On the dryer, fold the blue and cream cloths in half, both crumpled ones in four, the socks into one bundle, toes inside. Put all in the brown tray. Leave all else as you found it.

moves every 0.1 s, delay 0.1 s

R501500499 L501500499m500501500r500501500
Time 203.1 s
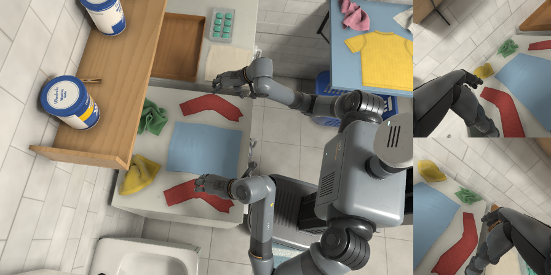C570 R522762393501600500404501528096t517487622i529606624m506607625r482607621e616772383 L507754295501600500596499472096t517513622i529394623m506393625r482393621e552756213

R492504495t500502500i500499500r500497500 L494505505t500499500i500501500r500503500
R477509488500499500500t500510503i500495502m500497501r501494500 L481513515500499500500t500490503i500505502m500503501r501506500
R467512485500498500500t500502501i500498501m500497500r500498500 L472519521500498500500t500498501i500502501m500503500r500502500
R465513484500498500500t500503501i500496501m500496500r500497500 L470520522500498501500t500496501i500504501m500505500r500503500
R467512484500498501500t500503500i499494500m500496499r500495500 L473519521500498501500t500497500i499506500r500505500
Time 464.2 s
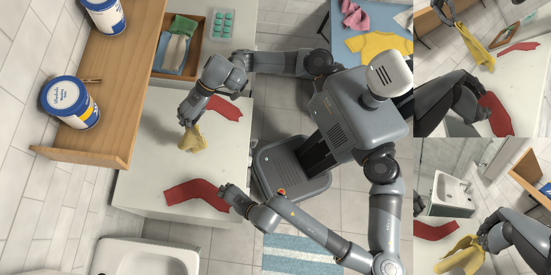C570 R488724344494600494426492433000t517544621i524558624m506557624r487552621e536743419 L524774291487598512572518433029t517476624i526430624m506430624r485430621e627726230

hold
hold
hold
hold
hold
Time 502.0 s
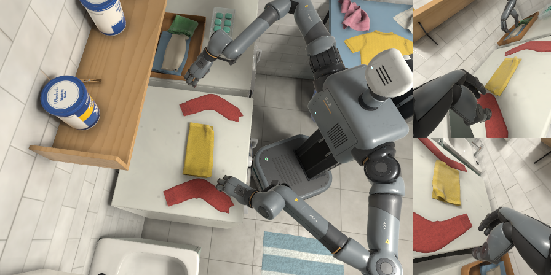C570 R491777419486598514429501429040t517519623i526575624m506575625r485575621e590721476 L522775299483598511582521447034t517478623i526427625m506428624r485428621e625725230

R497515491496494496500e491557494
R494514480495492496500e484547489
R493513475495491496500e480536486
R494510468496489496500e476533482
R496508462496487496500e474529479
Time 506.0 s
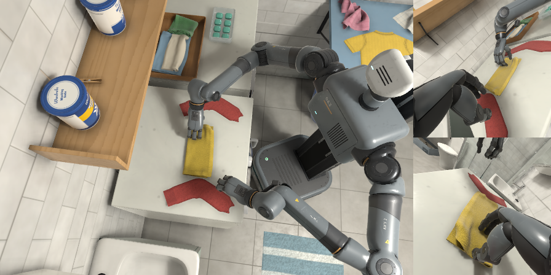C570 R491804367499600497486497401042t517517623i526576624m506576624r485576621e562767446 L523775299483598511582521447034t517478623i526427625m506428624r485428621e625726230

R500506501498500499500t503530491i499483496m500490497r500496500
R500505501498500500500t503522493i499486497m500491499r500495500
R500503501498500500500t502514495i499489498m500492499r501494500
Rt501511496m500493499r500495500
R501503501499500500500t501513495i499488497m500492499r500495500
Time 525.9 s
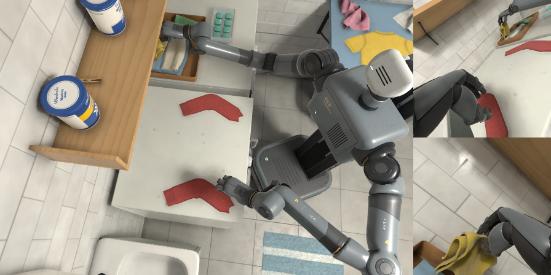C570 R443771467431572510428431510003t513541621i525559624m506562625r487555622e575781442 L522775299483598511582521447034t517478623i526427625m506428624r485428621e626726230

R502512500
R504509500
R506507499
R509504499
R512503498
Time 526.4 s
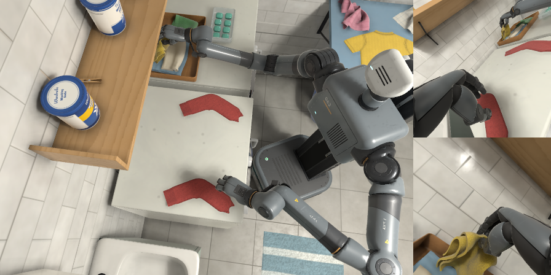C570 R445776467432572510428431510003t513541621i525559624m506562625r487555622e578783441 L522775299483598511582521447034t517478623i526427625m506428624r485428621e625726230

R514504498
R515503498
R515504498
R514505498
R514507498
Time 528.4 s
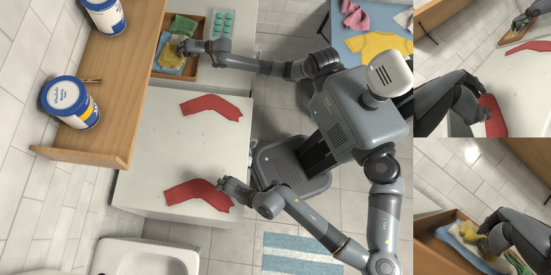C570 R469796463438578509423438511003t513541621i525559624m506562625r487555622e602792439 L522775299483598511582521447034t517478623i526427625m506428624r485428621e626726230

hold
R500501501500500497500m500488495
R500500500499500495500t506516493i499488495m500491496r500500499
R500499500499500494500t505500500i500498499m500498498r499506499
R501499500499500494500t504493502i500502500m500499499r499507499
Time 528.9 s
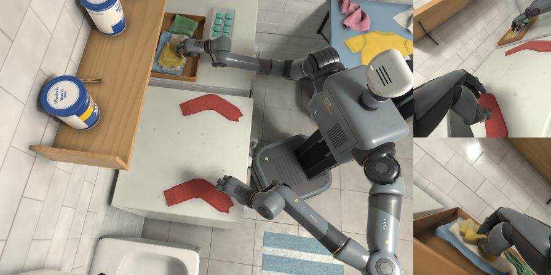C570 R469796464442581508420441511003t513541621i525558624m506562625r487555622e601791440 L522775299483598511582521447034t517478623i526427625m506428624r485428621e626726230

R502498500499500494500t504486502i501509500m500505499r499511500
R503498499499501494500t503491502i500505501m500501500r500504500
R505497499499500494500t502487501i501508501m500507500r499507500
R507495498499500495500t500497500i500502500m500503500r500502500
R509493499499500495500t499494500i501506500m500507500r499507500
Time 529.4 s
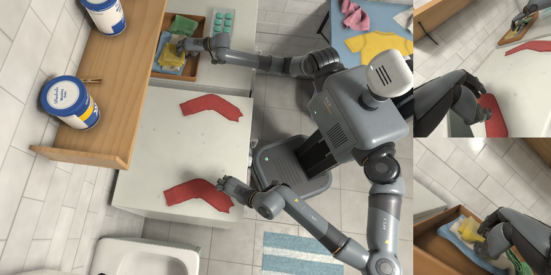C570 R471795463451587507414451512022t518527624i525566625m506565625r486565621e600789444 L522775299483598511582521447034t517478623i526427625m506428624r485428621e626726230

R509491500500500495500
R506488501499500493500
R502484503498500491500t500499500i500501500m500501500r500501500
R500479505498500490500r500501500
R501475507499500490500
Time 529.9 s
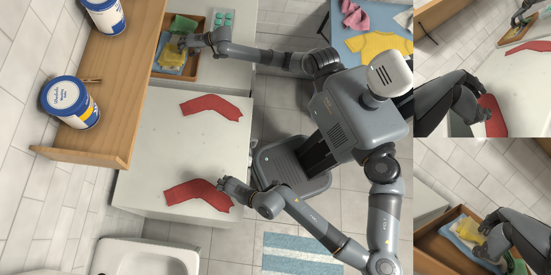C570 R475789464462592505409462513034t517521624i526572625m506572625r485572621e598785449 L522775299483598511582521447034t517478623i526427625m506428624r485428621e625726230

R502472509499500490500
R503470509499500490500t500499500i500501500m500501500
R503471509498500490500
R501472509498500490500
R501474509499500490500
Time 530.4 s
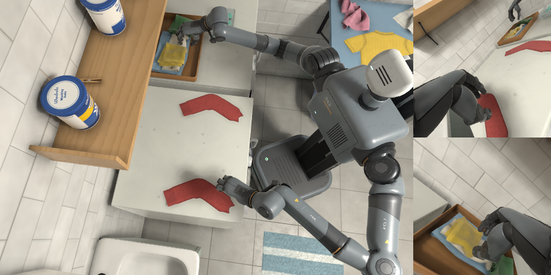C570 R476774468480598503403480514035t517521624i526572625m506573625r485572621e588774458 L522775299483598511582521447034t517478623i526427625m506428624r485428621e626726230

R501478507499500490500r500501500
R500485505499500490500
R499491503499500491500
R500496502499500495500
hold
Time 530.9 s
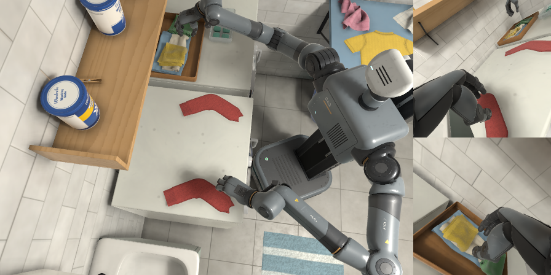C570 R477764472499600501401499514036t517521624i526573625m506573625r485573621e578762463 L522775299483598511582521447034t517478623i526427625m506428624r485428621e626726230

hold
R500501500500500500500
hold
hold
R501504483500497500500 L502502524500501499500
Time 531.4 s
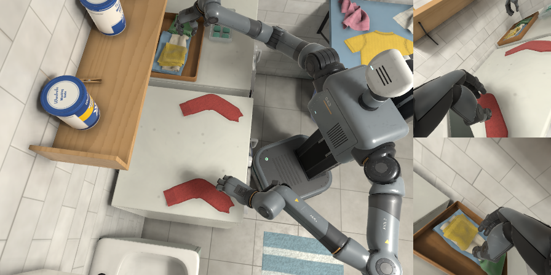C570 R477764472500600500401500514036t517521624i526573625m506573625r485573621e578762463 L522775299483598511582521447034t517478623i526427625m506428624r485428621e626726230

R503507466500495500500 L504503547499501498500
R503510461500494500500 L505503555
R502510463500494500500 L505504553499501499500e466515515
R502510463500494500500 L505505552499501498500
R502509463500494501500 L505504550499501498500
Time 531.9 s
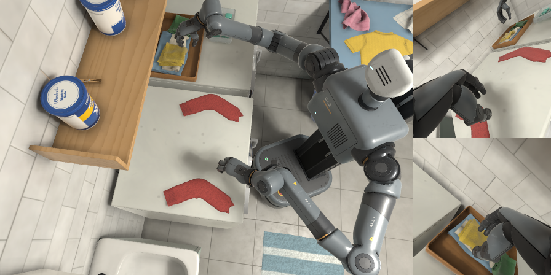C570 R478767457500600500400500506036t517521624i526573625m506573625r485573621e579766461 L525776320485598510582518446034t517478623i526428625m506428624r485428621e613733234

R502510465499493501500 L505505547
R502510467499493500500 L504506546499501499500
R502510468500494500500 L504506544499501498500
R501511469500494500500 L504506542499501498500t500501500e472506526
R501511470499494500500 L504507540e475506526
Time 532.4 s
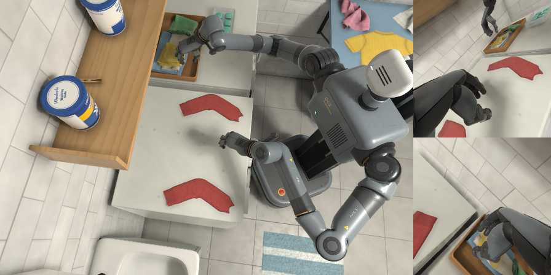C570 R479771438499600500400499494036t517521624i526573625m506573625r485573621e579770458 L527778345488599507582514444034t517478623i526428625m506428624r485428621e596741247

R502511472499494501500 L504507538499500499500e476504527
R502512473500494501500 L504508536499500498500e479505527
R501512475500494500500 L503507534499501498500
R500511475500494500500 L503508532499501498500
R500512476500494500500 L503508530r500499500
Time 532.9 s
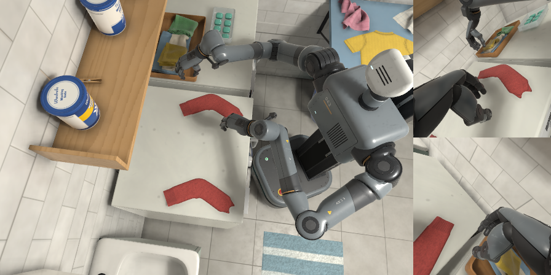C570 R480777423498600500401498483036t517521624i526573625m506573625r485573621e579773455 L529781365492600505582510443035t517479623i526428625m506428624r485428621e583743262

R500512477499494501500 L503508528499501499500
R500512479499494501500 L503509526499501498500
R500512481500494500500 L502508525
R499512482500494500500 L502508523499501499500
R499513482500494501500 L502509520499501498500
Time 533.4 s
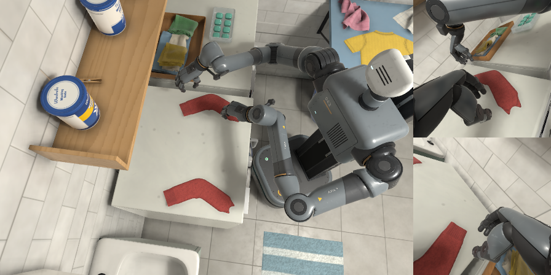C570 R480783411497600499404497472036t517521624i526573625m506573625r485573621e578775452 L531786380495600503581506442035t517479623i526428625m506428624r485427621e577746275

R499513483500494501500 L502510518
R499514484 L503511516500500499500e495500516
R499516485 L503512516
R498517486 L502514514
R498517487 L502515513
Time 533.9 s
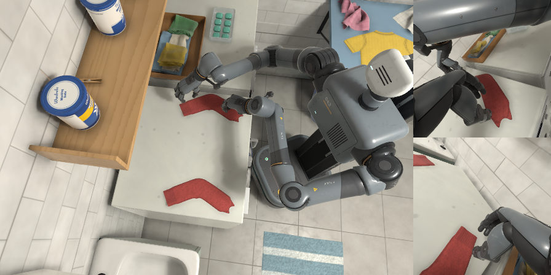C570 R479790402497600499407497465036t517521624i526573625m506573625r485573621e577777449 L532791390497600502581503442035t517479623i526428625m506428624r485427621e574746285

R498514490 L501512510
R499510493 L501509506
L501505503
hold
hold
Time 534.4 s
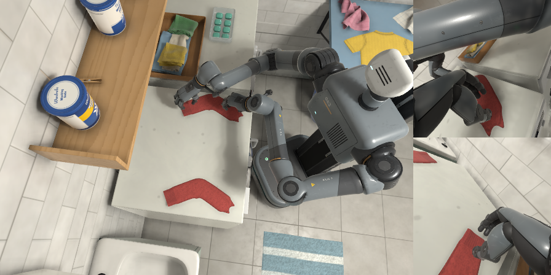C570 R478796397497600499407496465036t517521624i526573625m506573625r485573621e577779447 L533796395497600502581503442035t517479623i526428625m506428624r485427621e574749289

R501509500 L501509498
R502516500 L502516497
R502517501 L501517497
R501514501 L501514498
R501512500 L501512499
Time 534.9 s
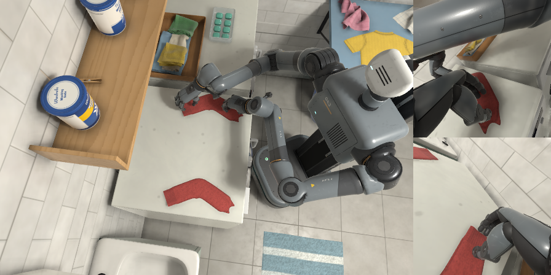C570 R479801397496600499407496465036t517521624i526573625m506573625r485573621e579780446 L533801394497600502581504442035t517479623i526428625m506428624r485427621e575752289

R500511500 L500511500
R500508500 L500509500
R500506500 L500506500
hold
hold
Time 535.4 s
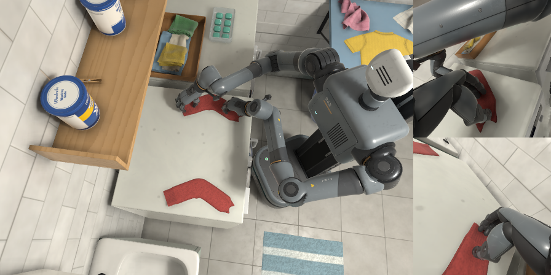C570 R479805397496600499407496465036t517521624i526573625m506573625r485573621e580781446 L534804394497600502581504442035t517479623i526428625m506428624r485427621e576754289

hold
R500505500500500499500t501503499i500497499m500499499r500495500 Lt501498500i500503499r500505500
R501506501500500498500t501510498i499493499m500497499r501493500 L498505501500500501500t501490499i499507499m500502500r501507500
R502505501t502520495i499488497m500494498 L498505501501500501500t502480495i499512497m500505498
R502505501500500500500t503528491i499485496m500492498 L497505502501500501500t503470491i499516496m500509498
R502504501500500501500t503524491i499487496m500492498r500497500 L497505502501500501500t503476492i499514496m500509498r500503500
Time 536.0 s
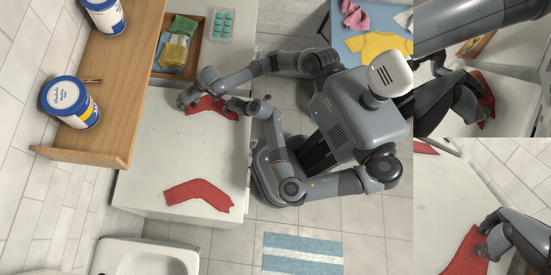C570 R480805397498600499407498465022t517530622i525566624m506570624r486567621e580781446 L533805394496600503581504441022t517470622i525434624m506430624r486433621e576754289

R503502501t502516494i499491497m500493499r500497500 L498503502501500502500i499510497m500507499r500504500
R503501502499500501500i499492498m500495500r500496500 L499502501t501490496i499510497m500506499r500505500
R503502502t501511496i499490497m500495499r500496500 L498502501501500501500t501489496i499511497m500505500r500505500
R502502501500500501500t501512496i499488497m500495500r500495500 L497502502501500501500t502488495i499512496m500505499r500505500
R502502501500500502500t502512495m500496499 L497502502501500501500t502487494i499512496m500505499r500504500
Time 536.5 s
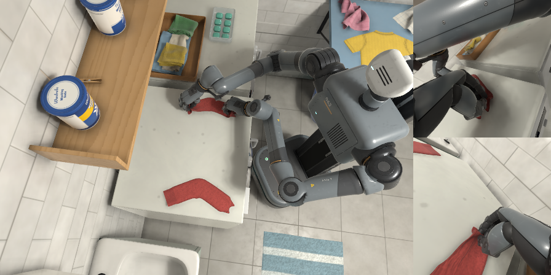C570 R481806398496600498407496465000t518546618i525559622m506560622r486562621e582782447 L532805395494600504581507442000t518455618i525442622m506440622r486439621e577755289

R503502501499500502500t502513494i499486495m500495499r500496500 L497503501501500502500t503485494i499514496m500505499r500504500
R504502501499500502500t502514494i499485495m500495499r500497500 L498503501501500502500
R503503501499500503500r500497500 L498503501501500502500t503484493i499514495m500505499r500503500
R502503501499500503500t503515493m500495498 Lt503483492i499514494m500507498r500503500
Rt503516492i499484494m500494498r500498500 L499503500
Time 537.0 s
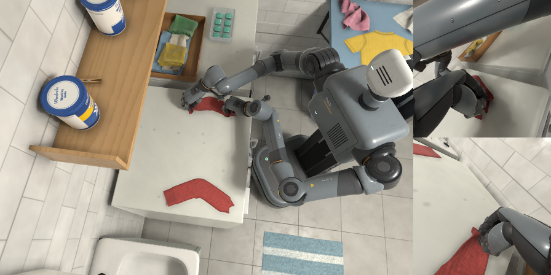C570 R482806398492600497407491465000t517546619i525558624m506558623r487557621e586783448 L531805396491599507581511442000t517453619i524445623m506442623r487444621e577756290

Rr500498500 L499503500500500500500i499514494r500502500
Lt503484492
Rt503517492i499484494m500494498 Lm500508497r500501500
Rr500499500 Lt503483492r500501500
Rt503518492 Li499514494
Ri499483493m500493497r500499500
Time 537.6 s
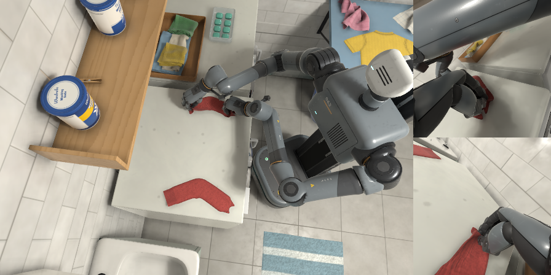C570 R483806398490599496407490465000t517546619i524558624m506557623r487554621e587783448 L530805396490599507580512442000t517453619i524446623m506442624r487447621e577756290

Rr500499500 Li499514494m500508497r500501500
Rt503519491r500499500 Lt503482491
hold
Ri499482493 Li499514494r500501500
Rr500499500 Lm500509497
Rm500492497
hold
R500501500 L500502499i499515493
R500496498i498482492 L499496497t504481491e497493497
R499490497t504520490 L498490496
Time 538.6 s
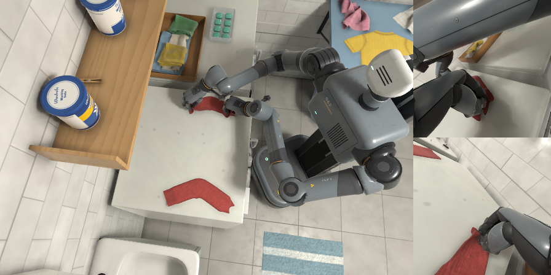C570 R483805398490599496407490465000t517546620i524558625m506557624r487552621e587783448 L531805396490599507580512442000t517453620i524447624m506443624r487449621e577756289

R500485496 L498485496m500509496r500501500
R501484496 L499484496
R500485496 L499485496
R500487496 L499488497
L499493499
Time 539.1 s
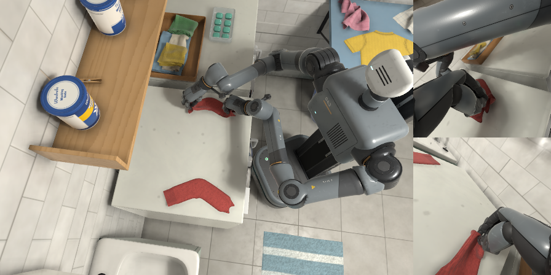C570 R483798397490599497407490465000t517546620i524558625m506557624r487552621e584782448 L530798394490599507580512442000t517453620i524446624m506443625r487450621e576752287

R500499499
hold
hold
hold
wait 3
R500490498 L500490498
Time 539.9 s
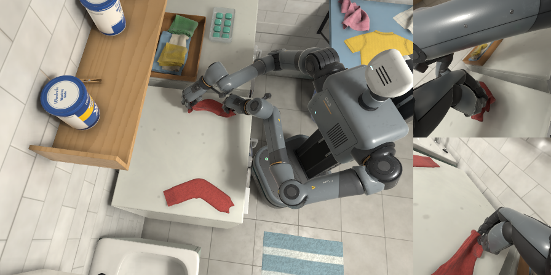C570 R483796396491599497407490465000t517546620i524558625m506557624r487552621e583781448 L529796394490599507580512442000t517453620i524446624m506443625r487450621e576751287

R500479495 L499480495
R500475492 L499476492
R499476490 L499477491
R499478489 L498478490e498486490
R499481488 L498482489e499487489
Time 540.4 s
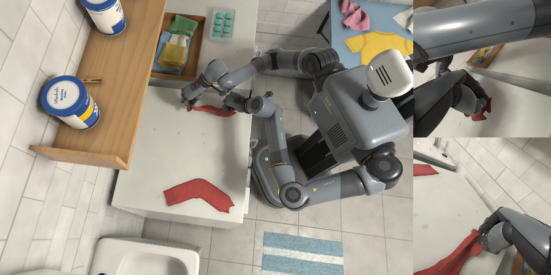C570 R482786393490599497407490465000t517546620i524558625m506557624r487552621e578779447 L529786391490599507580512442000t517453620i524446624m506443625r487450621e575747284

R499486487 L498486488e501491488
R498491486 L498491486e502495489
R498495484 L497495483e504496485
R498497480 L497498481e505497484
R497498476 L497499477e508498479
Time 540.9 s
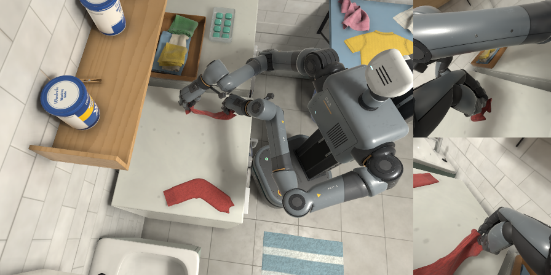C570 R481779386491600497407490465000t517546620i524558625m506557624r487552621e571777444 L528779384490599507580512442000t517453620i524446624m506443625r487450621e575743277

R496499473 L497499473e510498477
R496499469 L496498468e512497474
R496499465 L495499465e514497473
R495500463 L495500463e516496472
R495500461 L495499461e518494472
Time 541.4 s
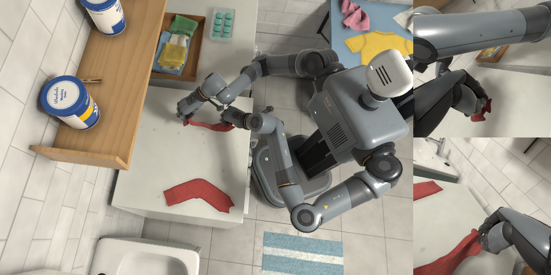C570 R479778370491600497407490465000t517546620i524558625m506557624r487552621e563777436 L525778368490599507580512442000t517453620i524446624m506443625r487450621e581742264

R495500460 L495500460e520493472
R495499459499499500500 L495500459e521492473
R494500459 L495499459e522491474
R494500459 L495500459
R495500461 L495501460
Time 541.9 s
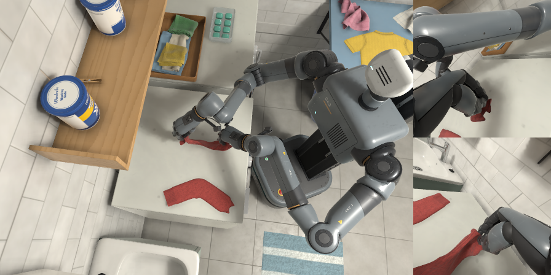C570 R476777349491600497407490464000t517546620i524558625m506557624r487552621e554774421 L522777347490599507580512442000t517453620i524446624m506443625r487450621e592738250

R495501463 L495500462
R495501464 L495500464
R496500467 L496501466
R496500470 L496500469499499501500
R496501473 L497500473
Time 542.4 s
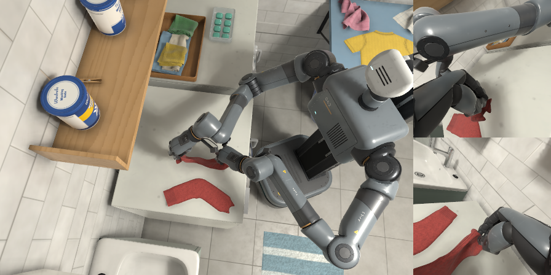C570 R473777328491599497407490464000t517546620i524558625m506557624r487552621e548770406 L520777326491599507580512441000t517453620i524446624m506443625r487450621e603734240

R497502476 L497502476
R497503477 L497503477
R497503479 L497503478
R498504481 L497504480
R498504485 L498504485e507493496
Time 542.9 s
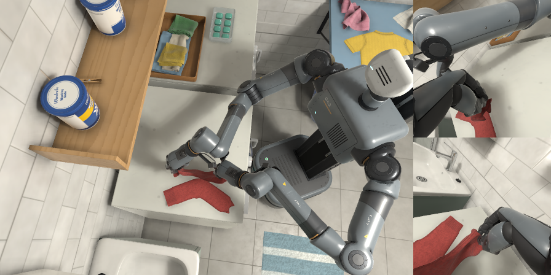C570 R471777315490599497407490464000t517546620i524558625m506557624r487552621e545766396 L518777313490599507581512442000t517453620i524446624m506443625r487450621e610731236

R498502490 L499503490
L499501496
R500501499 L500501499
hold
R501501500
